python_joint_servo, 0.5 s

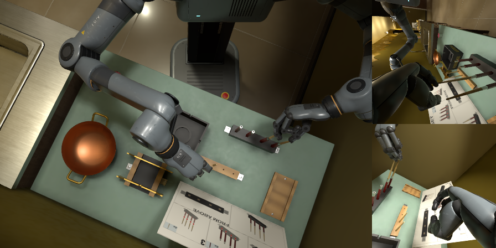R joints 42 54 -29 120 69 -69 10, 568 -88 288, 9 12 -99, 64 75 15, 4, tips 17 32 108, 25 60 109, 6 44 75, -13 40 67. L joints 3 62 2 116 -73 61 70, 486 183 278, 72 -28 -64, 36 93 -1, 20, tips 17 -28 123, 25 -65 125, 6 -65 125, -13 -40 67. Torso joints 704. Base. Camera 594 -114 1159, -16 0 -99, 0 100 0
right.servo_j([0.729, 0.942, -0.501, 2.103, 1.202, -1.207, 0.176])
right.gripper.move(0.004)
right.move_thumb(0.017, 0.032, 0.108)
right.move_index(0.025, 0.060, 0.109)
right.move_middle(0.006, 0.044, 0.075)
right.move_ring(-0.013, 0.040, 0.067)
left.servo_j([0.049, 1.083, 0.030, 2.027, -1.267, 1.067, 1.222])
left.gripper.move(0.020)
left.move_thumb(0.017, -0.028, 0.123)
left.move_index(0.025, -0.065, 0.125)
left.move_middle(0.006, -0.065, 0.125)
left.move_ring(-0.013, -0.040, 0.067)
torso.move(0.704)
base.move(0.000, 0.000, 0.000)

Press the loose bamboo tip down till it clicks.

right.servo_j([0.731, 0.941, -0.503, 2.100, 1.202, -1.208, 0.175])
right.gripper.move(0.003)
right.move_thumb(0.017, 0.032, 0.107)
right.move_ring(-0.013, 0.040, 0.066)
left.servo_j([0.041, 1.083, 0.032, 2.020, -1.267, 1.073, 1.209])
left.gripper.move(0.021)
left.move_thumb(0.016, -0.028, 0.123)
left.move_index(0.025, -0.066, 0.125)
left.move_ring(-0.013, -0.040, 0.066)
